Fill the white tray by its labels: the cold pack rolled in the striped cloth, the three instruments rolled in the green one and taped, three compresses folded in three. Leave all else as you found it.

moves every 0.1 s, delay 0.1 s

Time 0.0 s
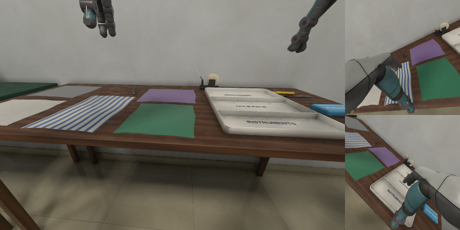C525 R578496327499600501481499598119t521486652i530630654m506630655e660520269 L456487345500600500519500402119t521514652i530370654m506370654e373493273 E490525

hold
E510499
E535498
E570496
E602494
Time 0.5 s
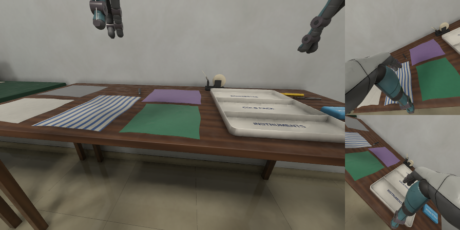C525 R585497322500600501488499599119t521486652i530630654m506630655e663520258 L464488347500600500512500401119t521514652i530370654m506370654e377493281 E494525

E621493
E622493
E604494
E570496
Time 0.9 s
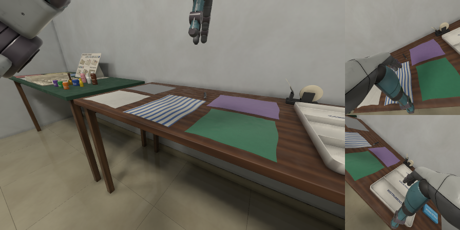C524 R618497272500600501535499594119t521486652i530630654m506630655e658521180 L522488350500600500465500406119t521514652i530370654m506370654e414494331 E521524

hold
hold
hold
hold
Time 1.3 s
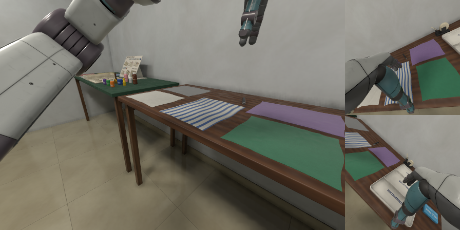C523 R623497250500600501551499586119t521486652i530630654m506630655e647521152 L544488344500600500449500414119t521514652i530370654m506370654e434494345 E531523

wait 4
L500501500
R500501500e499498497 Le499499500
Re499497495 Le498497500
hold
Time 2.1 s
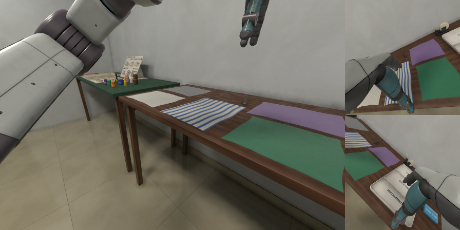C523 R624498250500600501551499586119t521486652i530630654m506630655e646521151 L544489344500600500449500414119t521514652i530370654m506370654e435495345 E532523

Re498495494 Le497496500
Re497494492 Le496495500
Re497491490 L500500501e495493499
R500501500e497492490 L500501500e495494499
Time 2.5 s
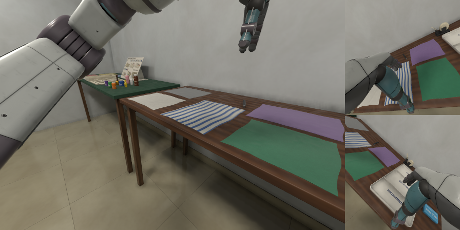C523 R624503251500600501551499586119t521486652i530630654m506630655e646524150 L545494345500600500449500414119t521514652i530370654m506370654e434497346 E532523

Re496491489 Le495493499
Re496491488 L501501500e495492499
Re496489488 Le494491499
R499501500e495487486 Le493490499
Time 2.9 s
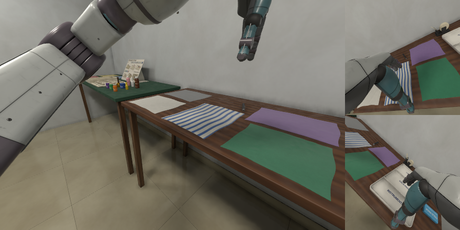C523 R626509253500600501551499586119t521486652i530630654m506630655e646526147 L546500347500600500449500414119t521514652i530370654m506370654e433500348 E532523

Re494485484 Le492488499
Re494485484 Le492488498
Re494484484 Le492488498
Re494483484 Le493488498
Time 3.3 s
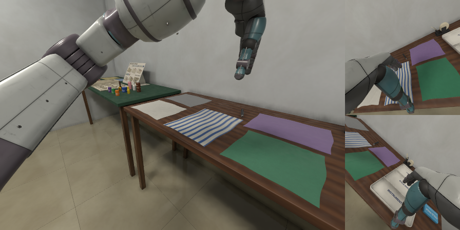C523 R627520256500600501551499586119t521486652i530630654m506630655e646531145 L548511350500600500449500414119t521514652i530370654m506370654e432506350 E532523

Re493482484 Le492486497
Re494484486 Le494489498
Re494485487 Le494489498
R500500500e495484487 Le494488498
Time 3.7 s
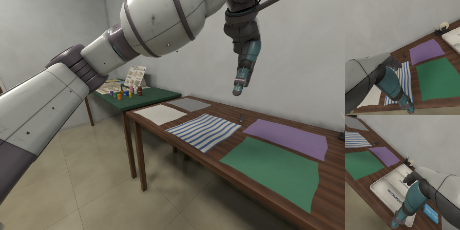C523 R629530259500600501551499586119t521486652i530630654m506630655e645534142 L550521353500600500449500414119t521514652i530370654m506370654e431512352 E532523

Re494483487 Le493487497
Re495484488 Le494488497
Re495486490 Le495490498
Re496487491 Le496491498
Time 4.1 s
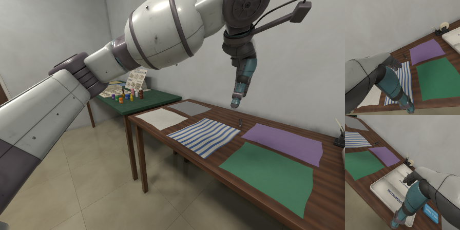C523 R631539261500600501551499586119t521486652i530630654m506630655e645537140 L551530356500600500449500414119t521514652i530370654m506370654e430516353 E532523

R500500500e496487492 Le497490499
Re496486491 Le495489498
Re495484490 Le495488498
R500500499e495483490 Le495488498
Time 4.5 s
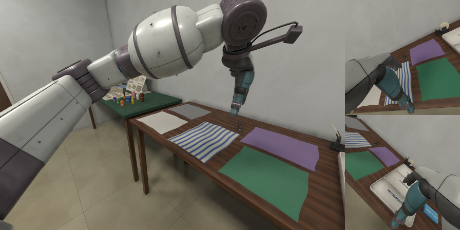C523 R632548264500600501551499586119t521486652i530630654m506630655e645539138 L552539358500600500449500414119t521514652i530370654m506370654e430520355 E532523

Re495483491 Le495488498
R500500500e496483491 Le495488498
Re496483492 L500500500e496488498
Re496483492 Le496488498
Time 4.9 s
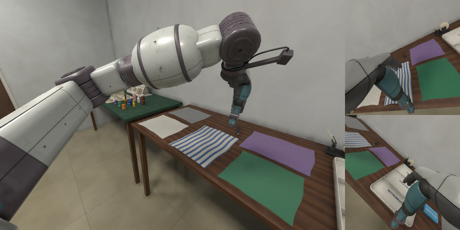C523 R633556265500600501551499586119t521486652i530630654m506630655e644540137 L554547360500600500449500414119t521514652i530370654m506370654e429523356 E532523

Re496483493 Le496488498
Re496483493 Le496488498
Re497484493 L500500500e497488498
Re497484494 Le497488498
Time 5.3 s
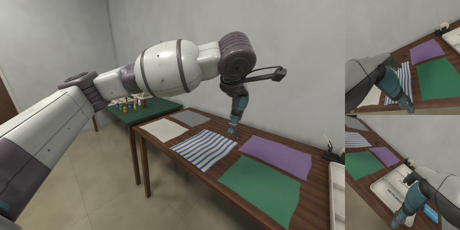C523 R634566268501600501551499586119t521486652i530630654m506630655e644543136 L555557362500600500449500414119t521514652i530370654m506370654e429528357 E532523

R500499499e497484494 Le497488498
Re497484494 Le497488498
Re498487496 Le498491499
Re498489497 L500499501e498492499
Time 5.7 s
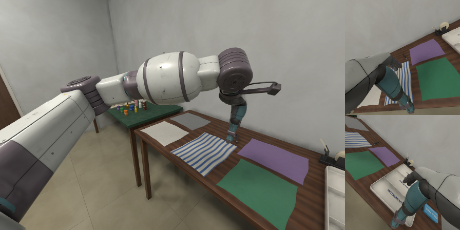C523 R635574269501600500551499586119t521486652i530630654m506630655e644545136 L556565363500600500449500414119t521514652i530370654m506370654e429531358 E532523

R500499501500500501500e499491497 Le498494499
Re499492498 Le499494499
Re499494498 Le499495499
Re499495498 L500498500e499495499
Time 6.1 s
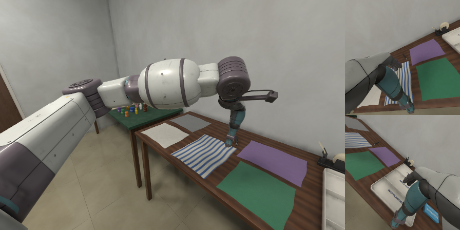C523 R636578270500600500551500586119t521486652i530630654m506630655e644545136 L556569364500600500449500414119t521514652i530370654m506370654e428532358 E532523

hold
Re500497498 Le500498500
hold
R500499500 L500499500
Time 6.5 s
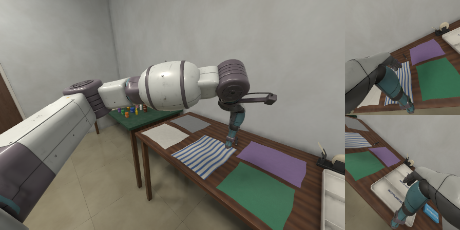C523 R636580271500600501551500586119t521486652i530630654m506630655e644545136 L557571365500600500449500414119t521514652i530370654m506370654e428533359 E532523

hold
hold
R508499498
R517499495500501500500
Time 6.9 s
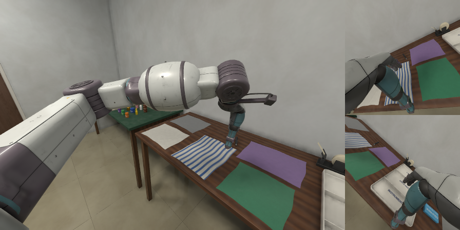C523 R636580270500600500551500586119t521486652i530630654m506630655e644545136 L557571365500600500449500414119t521514652i530370654m506370654e428533358 E532523

R528500492500502500500
R536502491500502500500
R543503490501502500500
R545504489501503500500
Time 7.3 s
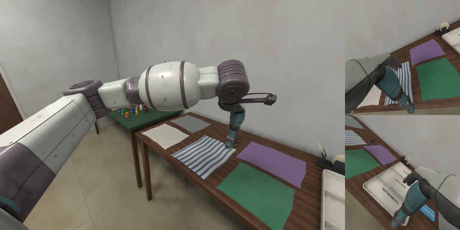C523 R649580267500600500553500585119t521486652i530630654m506630655e642546132 L557571365500600500449500414119t521514652i530370654m506370654e428533359 E532523

R545504489500503499500
R544506489500503499500
R543506490500503499500
R542508490500503500500
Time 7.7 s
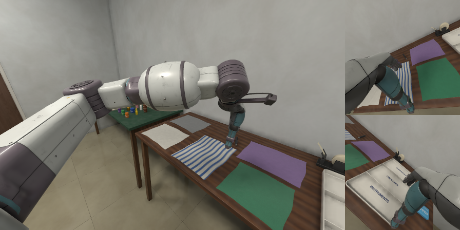C523 R667583263500600501557499582119t521486652i530630654m506630655e640547128 L557571365500600500449500414119t521514652i530370654m506370654e428533358 E532523

R541509491500503500500
R540510492500503499500
R539511492500503499500
R538511493500503499500
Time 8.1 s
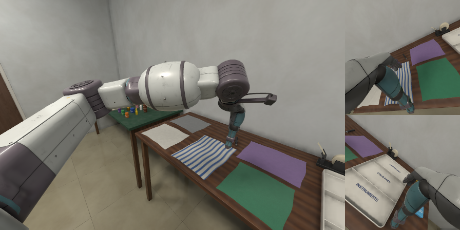C523 R684586259500600500560500580119t521486652i530630654m506630655e640547128 L557571365500600500449500414119t521514652i530370654m506370654e428533358 E532523

R537512493500503499500
R536513493500503499500
R535514493500503499500
R534515494500503500500
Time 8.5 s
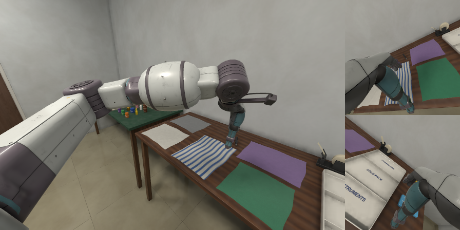C523 R700592256500600500563500577119t521486652i530630654m506630655e641547130 L557571365500600500449500414119t521514652i530370654m506370654e428533358 E532523

R533515495500503500500
R533516495500503499500
R532517495500503499500
R531518495
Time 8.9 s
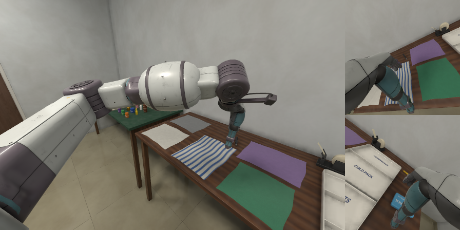C523 R714598254500600500566500575119t521486652i530630654m506630655e643547133 L557571365500600500449500414119t521514652i530370654m506370654e428533358 E532523

R529522496500502499500
R528527497500502499500
R525531498
R522530498501501499500e506501511
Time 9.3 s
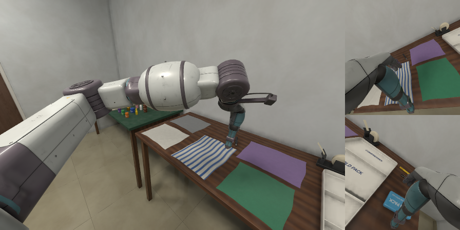C523 R726608252500600500568500573119t521486652i530630654m506630655e645548138 L557571365500600500449500414119t521514652i530370654m506370654e428533359 E532523

R517525498e505499508
R512516499500501499500
R506509499
hold
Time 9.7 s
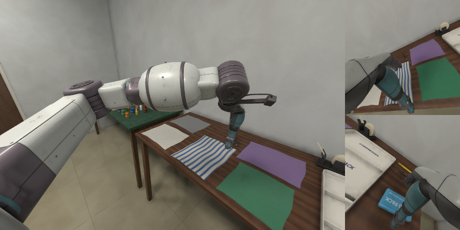C523 R732618252500600500569500572119t521486652i530630654m506630655e647549142 L557571365500600500449500414119t521514652i530370654m506370654e428533359 E532523

hold
hold
R502503499t500501500i500499500m500499500
R504508498m500498500
R506514497t500503501i500498501
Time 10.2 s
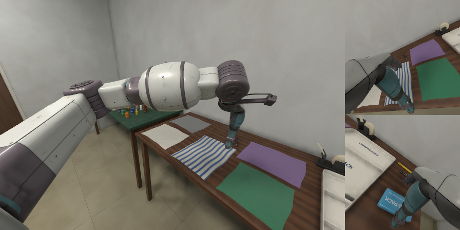C523 R733618252501600500569499572119t521487652i530629654m506630654e647549142 L557571365500600500449500414119t521514652i530370654m506370654e428533359 E532523

R507519497t500505501i500496501
R507522497500501501500i500495501m500496500
R505523498t500506501m500499500
R503523499t500514503i500492502m500495501
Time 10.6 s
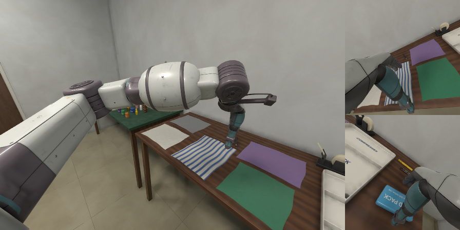C523 R735625251500600500569500572114t522492653i530624655m506628654e648550144 L557571365500600500449500414119t521514652i530370654m506370654e428533359 E532523

R501522499t500503500i500498500m500498500
R500517500t500501499i500497499m500495500
R499512500
R500506500t500497500i500501500m500500499
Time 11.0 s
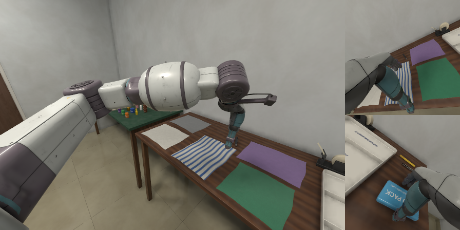C523 R736634250500600500570500572103t522499654i530619655m506623655e648552146 L557571365500600500449500414119t521514652i530370654m506370654e428533359 E532523

Rt500506501i500497501m500497500
Rt499500500i500499500
Rt500500499i500500499
Ri500502499
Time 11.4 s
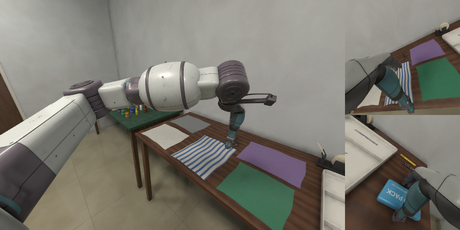C523 R736636250500600500570500572098t522500654i530617655m506620654e648552147 L557571365500600500449500414119t521514652i530370654m506370654e428533359 E532523

Rt500502500i500498500m500496500
Rt500505500i500494500m500495500
Rt500506500m500495500
Ri500495500m500495500
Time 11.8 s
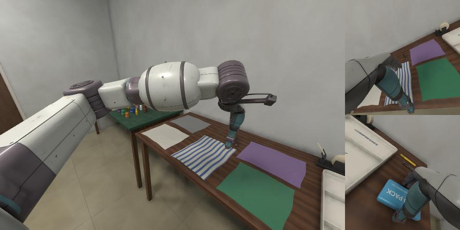C523 R736636250500600500570500572096t521500653i530616655m506616655e648552146 L557571365500600500449500414119t521514652i530370654m506370654e428533359 E532523

Rt500504500i500494500m500495500
Rt500505500i500494500m500495500
Rt500505500i500494500m500495500
Rt500499500i500494500m500495500
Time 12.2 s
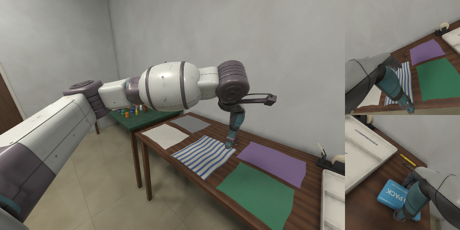C523 R736636250500600500570500572084t522505653i530609654m506610655e648552146 L557571365500600500449500414119t521514652i530370654m506370654e428533359 E532523

Ri500494500m500495500
Ri500499500m500495500
Rt500499500i500501500m500495500
Rm500495500
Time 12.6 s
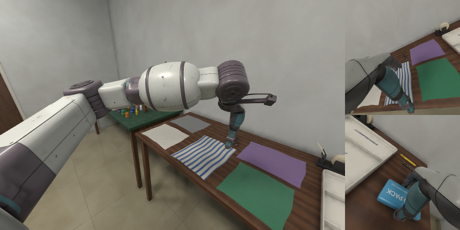C523 R736636250500600500570500572079t521504653i530604654m506604655e648552146 L557571365500600500449500414119t521514652i530370654m506370654e428533359 E532523

Rt500504500i500497500m500499500
Rt500511500i500492500m500498499
Rt501518500i500488500m500496499
Rt501519500i500489499m500494499
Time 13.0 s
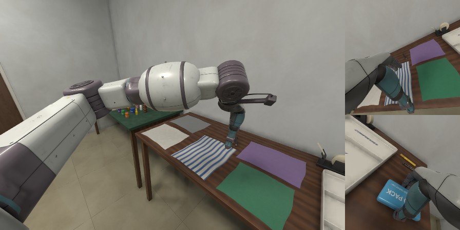C523 R736636250500600500570500572077t522505653i530602654m506603655e648552146 L557571365500600500449500414119t521514652i530370654m506370654e428533359 E532523

Rt501520500i500488499m500492499
hold
Ri500488499
hold
R500498500
R499491500
R499481501
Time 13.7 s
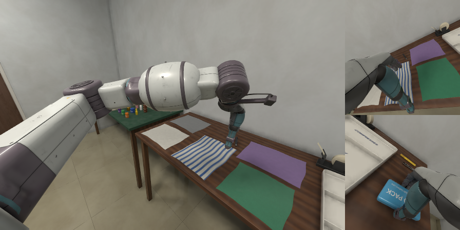C523 R736635250500600500570500572075t522507653i530601655m506602654e648552146 L557571365500600500449500414119t521514652i530370654m506370654e428533358 E532523

R498467501
R497459501
R496462501
R493472503500499500500 L498500500
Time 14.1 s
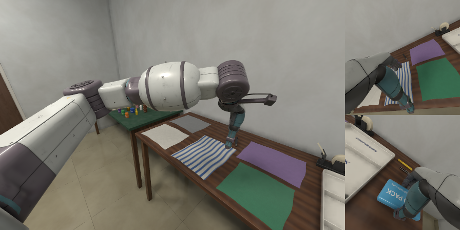C523 R735622251500600500570500572075t522507653i530601655m506602654e647551144 L557571365500600500449500414119t521514652i530370654m506370654e428533358 E532523

R488481507 L495502500500501500500
R482486511500498500500 L492504499500502500500
R474489516500498500500 L487505499500502500500
R467489520500498500500 L482506499500502500500
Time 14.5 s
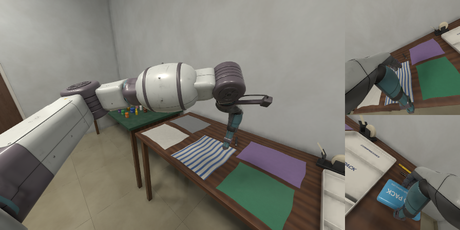C523 R729615254500600500568500573075t522507653i530601655m506602654e646550142 L554572365500600500447500415119t521514652i530370654m506370654e426534358 E532523

R462490523500498500500 L478507500500502500500
R458491526500498500500 L477508499500502500500
R456493528500498500500 L476509499500502500500
R454494530500498501500 L475510499
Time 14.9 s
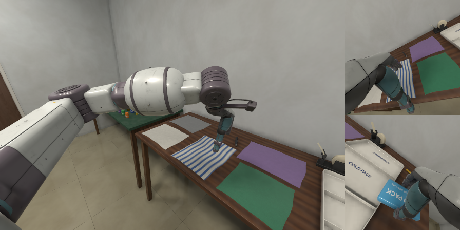C523 R713612264501600500566499575075t522507653i530601655m506602654e646549141 L546575364501600500445501417119t521514652i530370654m506370654e417537357 E532523

R452495530500498501500e504496509 L475510499499502500500e484505495
R452495531500498500500 L476509499499502500500e473503492
R451495532500498500500 L477508499500502500500
R451496531500497501500 L478506499500502500500
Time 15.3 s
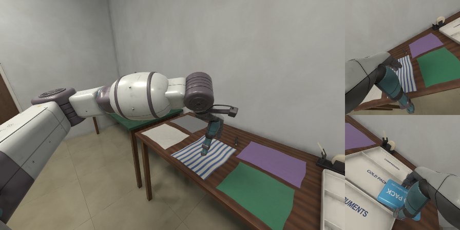C523 R697610274501600500565499576075t522507653i530601655m506602654e647548144 L537579364500600500443500418119t521514652i530370654m506370654e406539354 E532523

R457499526 L482507499500502500500
R461499525500498500500 L485506500500502500500
R462499524500498500500 L486506500
R462499524 L487505499
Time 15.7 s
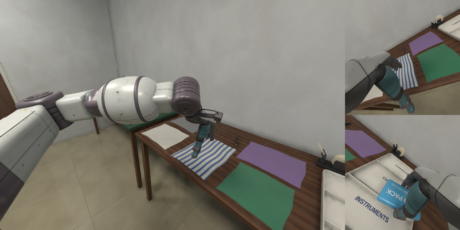C523 R676610287501600500562499578075t522507653i530601655m506602654e650548150 L528582364500600501440501420119t521514652i530370654m506370654e398541351 E532523

R462499524500498501500 L487504499500501500500
R462499524 L487504499
R462499524t499519499 L487505499499502500500
R461499524500498500500e506496526 L487505500
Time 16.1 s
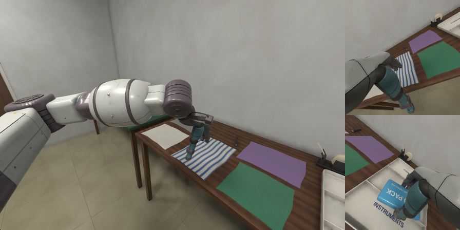C523 R660609297500600501560500580075t522507653i530601655m506602654e652549159 L523584363500600501439501421119t521514652i530370654m506370654e392543348 E532523

R462500524e505497529 L487505500500501500500e486500493
R462499524500498500500e505498529 L487505500500501500500
R462499524 L489503499500501500500
R462501523499498500500 L488505499500501500500
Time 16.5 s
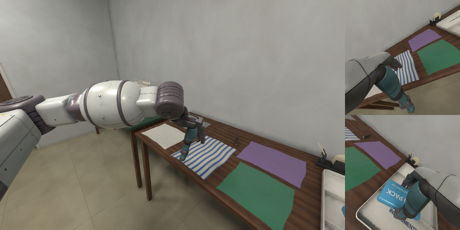C523 R645609307500600501558500581075t521507653i530601655m506602655e654547170 L518585363500600500438500422119t521514652i530370654m506370654e386542345 E532523

R462498524 L489502500500501500500
R462499523 L489504500500501500500
R461499524500499500500t501519499 L489504500500501500500e489500493
R461500524500498500500 L490504499500502500500e487498492
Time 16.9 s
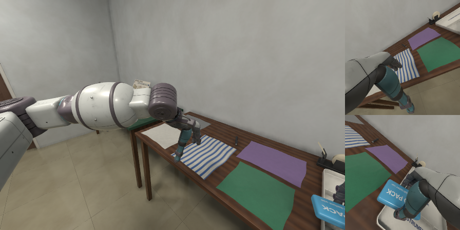C523 R629608316500600500557500582075t521507653i530601655m506602655e655547184 L513586363500600500437500423119t521514652i530370654m506370654e381544342 E532523

R462501524500498500500 L490504499
R462500524 L491503499500501500500
R462503523500498500500 L491505499500501500500
R462499524 L491503500500501500500
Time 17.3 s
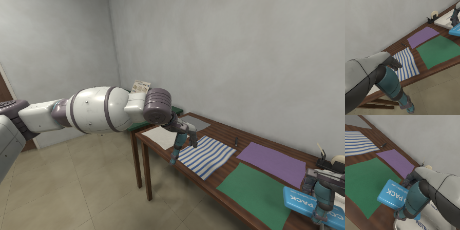C523 R613611327500600500556500583075t521507653i530601655m506602655e654548201 L510590362500600500435500424119t521514652i530370654m506370654e377545340 E532523

R462500523500498500500 L491503500500501500500
R461501523 L492502500500501500500
R461501524500499500500e490499541 L493502500500501500500
R462501524500498500500t502519500i499488499e488498541 L494502500500502500500
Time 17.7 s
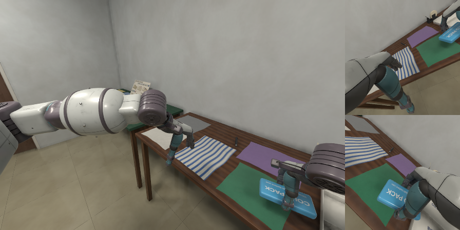C523 R597612336500600500554500584075t521507653i530601655m506602655e651550218 L506591363500600500434500425119t521514652i530370654m506370654e373546337 E532523

R464500522e487499538 L495502499
R467500520501499500500e486501535 L495501499
R474500515501499500500 L496501499
R482501511 L497501500499501500500
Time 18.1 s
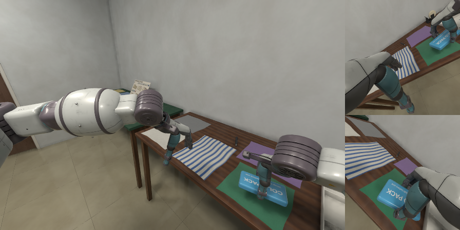C523 R584611344500600500552500585075t522507653i529601655m506602655e645549233 L504591362500600501433500426119t521514652i530370654m506370654e371546335 E532523

R491500506
R497500502
hold
hold
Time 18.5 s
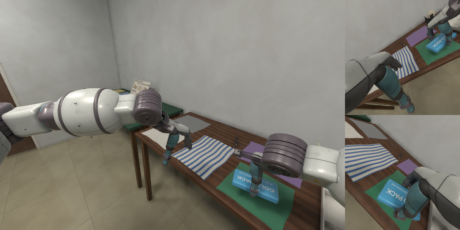C523 R579612347500600500552500586075t522507653i529601655m506602655e643549239 L503591362500600500432500427119t521514652i530370654m506370654e370546334 E532523

hold
hold
B501502500
B502504499
B503507497
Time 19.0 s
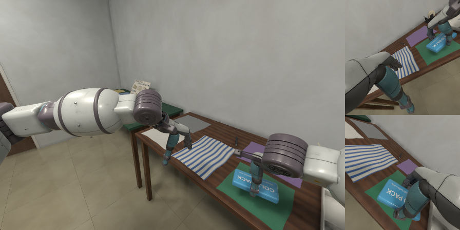C523 R579612347500600501552499586075t522507653i529601655m506602655e643549239 L503591362500600500432500427119t521514652i530370654m506370654e370546335 E532523

B503510496
Rt500519499 B505514495
B506517494
B507520493
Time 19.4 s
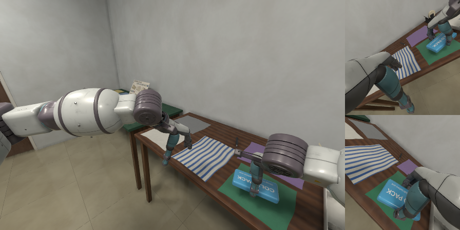C523 R579612347500600501552500586075t522507653i529601655m506602655e643549239 L503591362500600500432500427119t521514652i530370654m506370654e370546335 E532523

B508522493
B510524492
B511527491
B511529489
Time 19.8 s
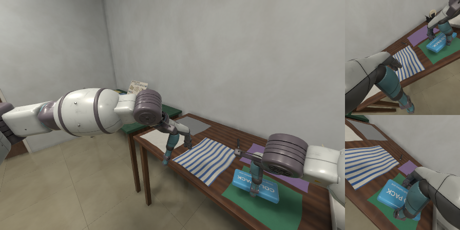C523 R579612347500600501552499586075t522507653i529601655m506602655e644549238 L503591362500600500432500427119t521514652i530370654m506370654e370546333 E532523

B512532489
B513534488
B513535488
B514536487
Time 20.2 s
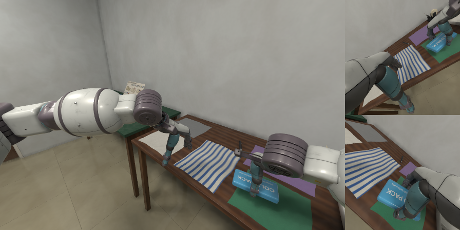C523 R579612347500600501552499586075t522507653i529601655m506602655e644549238 L503591362500600500432500427119t521514652i530370654m506370654e370546333 E532523

B515538487
B515540486
B515541486
B516541486
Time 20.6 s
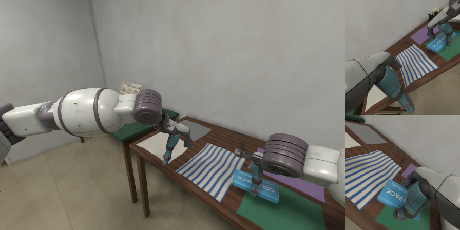C523 R579612347500600501552500586075t522507653i529601655m506602655e644549238 L503591362500600500432500427119t521514652i530370654m506370654e370546332 E532523

Rt499519499 B516541486
B516541485
B516542485
B516542486
